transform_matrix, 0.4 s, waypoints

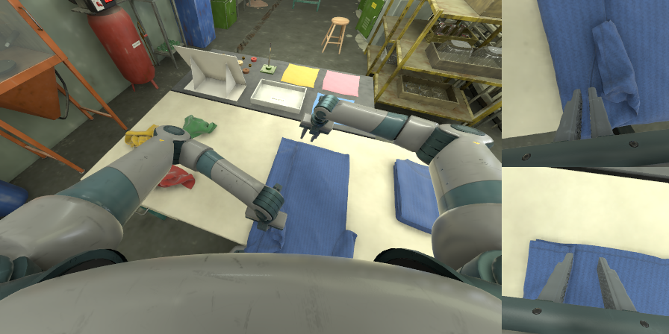R 707 -292 910, 30 -6 -95, -34 -94 -5, 41. L 277 -54 865, -1 -2 -100, -34 -94 3, 12. Base. Head 0 58. Camera 125 -2 1559, 53 0 -85, 0 -100 0
right matrix: 0.891 -0.340 0.300 0.707 -0.340 -0.939 -0.055 -0.292 0.301 -0.053 -0.952 0.910; gripper: 0.041
left matrix: 0.940 -0.340 -0.011 0.277 -0.340 -0.940 -0.024 -0.054 -0.002 0.027 -1.000 0.865; gripper: 0.012
base: 0.000 0.000 0.000
head: -0.002 1.011

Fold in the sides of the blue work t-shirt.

right matrix: 0.891 -0.340 0.300 0.707 -0.340 -0.939 -0.055 -0.292 0.300 -0.052 -0.952 0.909
left matrix: 0.941 -0.339 -0.013 0.275 -0.339 -0.940 -0.031 -0.058 -0.002 0.034 -0.999 0.838; gripper: 0.020
